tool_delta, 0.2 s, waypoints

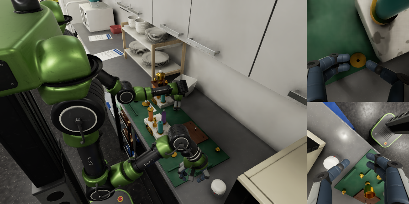R 155 713 398, 0 100 -1, -95 0 30, 40, tips 0 -29 146, 12 28 147, -12 28 147. L 156 837 1000, -7 100 3, 8 -2 100, 33, tips 0 25 130, 12 -25 131, -12 -24 130. Base. Camera 1856, 0 62 78, 100 1 0

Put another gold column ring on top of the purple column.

R500500500500500500501t500499500i500500500m500500500 L499500503500500500501t500500500i500500500m500500500 B500500500
